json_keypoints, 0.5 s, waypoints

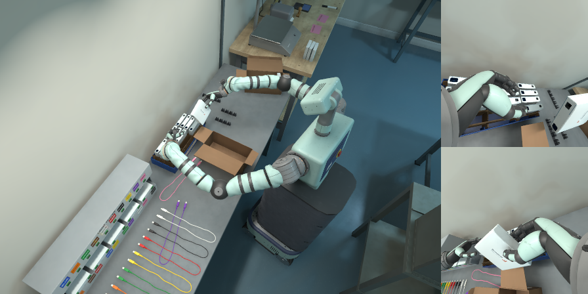R 635 137 233, -18 95 -26, 90 5 -43, 18, tips 13 24 104, 20 54 105, 5 54 105. L 639 326 192, 5 -95 -30, -91 -17 38, 33, tips 13 -16 104, 20 -62 105, 5 -62 106. Base. Camera -84 922 1348, 35 -46 -81, -77 -64 3
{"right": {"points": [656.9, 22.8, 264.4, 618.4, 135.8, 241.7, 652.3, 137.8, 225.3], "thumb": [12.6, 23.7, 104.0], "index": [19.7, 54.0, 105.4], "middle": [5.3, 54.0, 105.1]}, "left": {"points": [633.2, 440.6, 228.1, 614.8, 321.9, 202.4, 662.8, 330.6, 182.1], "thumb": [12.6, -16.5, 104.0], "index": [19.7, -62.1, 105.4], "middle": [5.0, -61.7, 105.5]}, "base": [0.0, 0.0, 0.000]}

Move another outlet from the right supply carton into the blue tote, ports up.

{"right": {"points": [656.8, 54.9, 256.2, 630.8, 171.5, 240.0, 651.2, 172.2, 229.2], "thumb": [13.8, 36.9, 100.1], "index": [18.7, 46.6, 103.2], "middle": [5.3, 46.8, 102.8]}, "left": {"points": [616.1, 421.1, 201.2, 605.5, 299.9, 218.5, 652.2, 303.8, 194.8], "thumb": [12.5, -16.1, 104.1], "index": [19.7, -62.2, 105.4], "middle": [5.0, -61.5, 105.4]}}
